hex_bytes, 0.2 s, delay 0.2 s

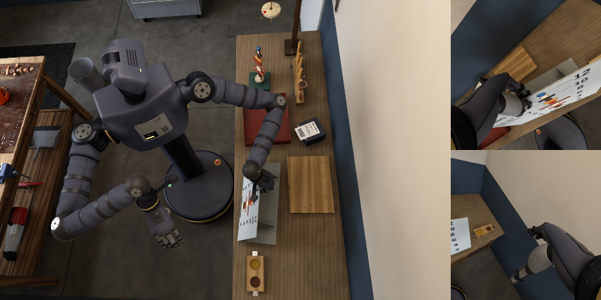R -303 1061 173, 0 100 0, 43 0 -90, 96, tips 15 -12 123, 21 106 124, 4 106 125, -13 107 122, -28 104 102. L -8 1357 372, -38 93 2, -92 -38 4, 0, tips 15 -40 124, 23 -51 126, 6 -53 125, -11 -43 56, -22 -41 51. Camera 2424, -11 92 38, 99 12 0

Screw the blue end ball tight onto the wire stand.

80080080080080080000080080080080080080080080080080080080080080080080B732835800800800FFB800800800800800800800800800800800800800800800
